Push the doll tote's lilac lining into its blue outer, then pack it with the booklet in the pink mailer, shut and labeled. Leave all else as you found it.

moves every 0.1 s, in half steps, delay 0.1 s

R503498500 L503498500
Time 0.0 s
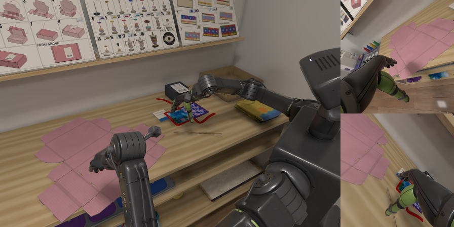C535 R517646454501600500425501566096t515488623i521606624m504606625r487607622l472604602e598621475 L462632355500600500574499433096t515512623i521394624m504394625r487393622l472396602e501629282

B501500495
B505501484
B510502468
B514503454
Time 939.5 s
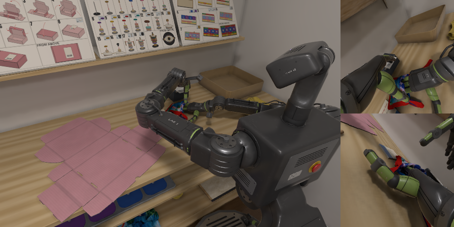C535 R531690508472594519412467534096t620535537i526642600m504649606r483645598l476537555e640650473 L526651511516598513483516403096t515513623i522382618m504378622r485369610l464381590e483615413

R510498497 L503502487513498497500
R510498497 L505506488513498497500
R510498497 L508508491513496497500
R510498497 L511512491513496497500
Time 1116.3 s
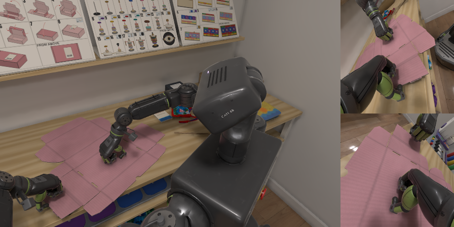C535 R443683414514598511423518439009t516516607i520537569m506544574r490541566l479539560e522617453 L401678364502600503448503415012t516486608i520463568m506456574r490460566l478461560e426627282

L510492512485500510500e495482512
L513490512479500512500e491474521
L516486516475502513500
L515486518473502515500
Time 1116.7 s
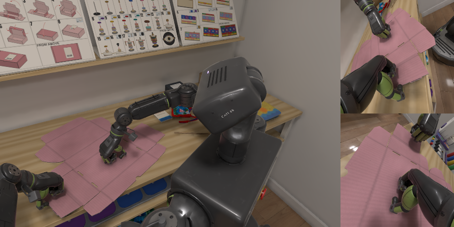C535 R443683414514598511423518439009t516516607i520537569m506544574r490541566l479539560e522617453 L401677364494600492449490415012t516487609i520463568m506456574r490460566l478461560e424624284

L515486518474500516500
L515486518478500514500
L517488517483500511500
L514490514488500507500
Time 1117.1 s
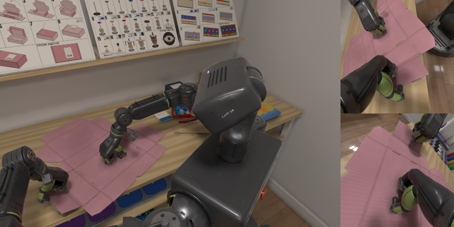C535 R443683414514598511423518439009t516516607i520537569m506544574r490541566l479539560e522617453 L402674365484595473450469419013t516487609i520463568m506456574r490460566l478461560e423619292

hold
hold
L508500506500500500500
hold
L509500508
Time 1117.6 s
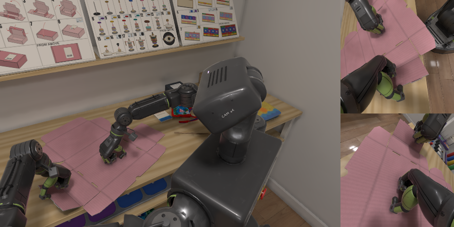C535 R443683414514598511423518439009t516517607i520537569m506544574r490541566l479539560e522617453 L403673366480593468452462421012t515487609i520463568m506456574r490460566l478461560e422618294

L510496512497500503500
L515492518493500504500
L522490526490502506500
L527490532486502509500
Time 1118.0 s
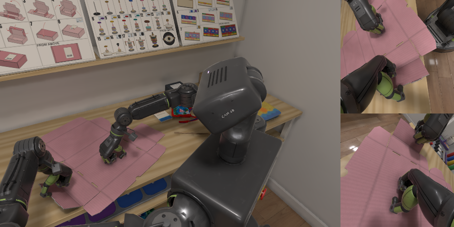C535 R443683413514598511423518439009t516516607i520537569m506544574r490541566l479539560e522617453 L404671368477590463453457423013t516488609i520463568m506456574r490460566l478461560e422617298

L532492538488500507500
L535496539491500502500
L534506537
L531514537499500498500
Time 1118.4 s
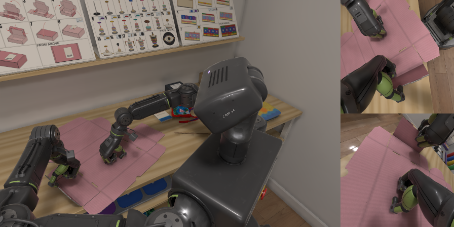C535 R444683414513598511423518439009t516517606i520537569m506544574r490541566l479539560e522617453 L409668374473587458455450426014t515488608i520463568m506456574r490460566l478461560e422615304

L527522532
L522530526e502506521
L514530514
L505526503
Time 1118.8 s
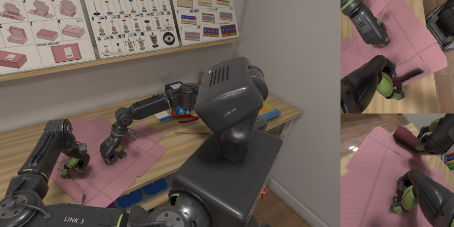C535 R444683414513599511423517439008t515518606i520537569m506544574r490541566l479539560e522617453 L415669381473586457455449426008t516483607i520463568m506456574r490460566l478461560e423614312

L500522497
hold
hold
hold
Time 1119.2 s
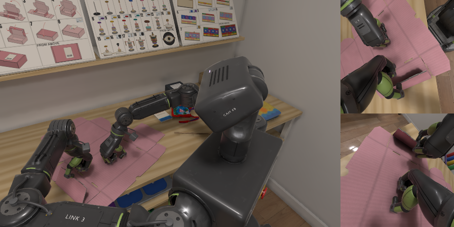C535 R444683414513599511423517439008t516518606i520537569m506544574r490541566l479539560e522617453 L416670383473586457455449426006t515481606i520463568m506456574r490460566l478461560e423614313

L491510486
L490502482502500496500
L488490479506500495500
L486480478509500492500
L484468477517498489500
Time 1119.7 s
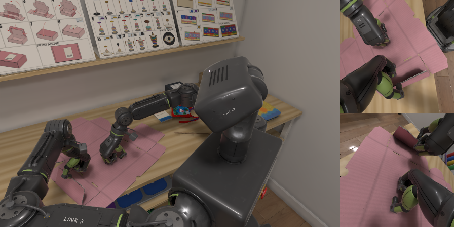C535 R444683414513598511423517439008t516517606i520537569m506544574r490541566l479539560e522617453 L414668381474587459454451426007t515482606i520463568m506456574r490460566l478461560e423614310

L483460480522498486500
L477460488526498484500
L472466500530498483500
L460474521530494483500
